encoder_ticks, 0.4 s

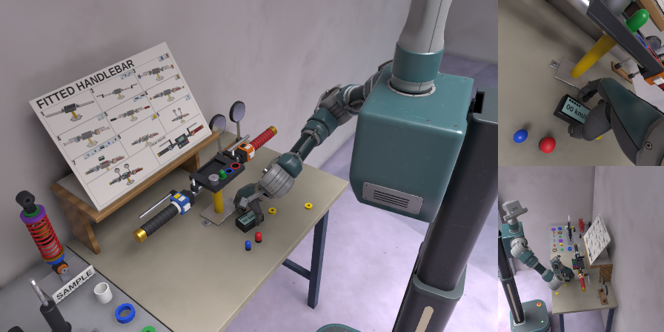R joints 45 36 -93 112 9 -89 108, 427 -73 34, 0 -1 -100, 93 -37 0, 58, tips 15 10 124, 24 83 125, 6 83 125, -10 40 66, -21 39 59. Torso joints 770. Base. Camera -6 695 924, 38 -69 -62, -89 -46 -3
2564,2459,992,3320,2149,1038,3273,58,15,10,124,24,83,125,6,83,125,-10,40,66,-21,39,59,770,0,0,2048

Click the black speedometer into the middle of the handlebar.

2562,2458,992,3317,2147,1040,3274,50,15,15,124,24,79,125,6,79,125,-10,40,66,-21,39,58,770,0,0,2048
